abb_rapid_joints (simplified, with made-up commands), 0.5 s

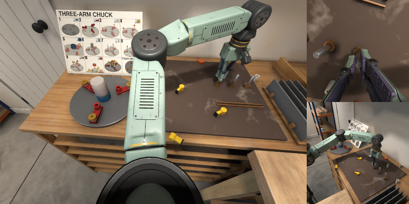R joints -3 106 87 77 75 97 98, 697 -351 939, 0 0 -100, -12 99 0, 9. Torso joints 613. Camera 232 -4 1336, 63 -4 -78, -6 -100 0
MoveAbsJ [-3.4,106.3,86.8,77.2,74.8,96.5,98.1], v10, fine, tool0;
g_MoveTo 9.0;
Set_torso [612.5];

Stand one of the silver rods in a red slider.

MoveAbsJ [-6.7,110.3,82.9,77.2,71.4,100.8,99.3], v150, fine, tool0;
g_MoveTo 0.0;
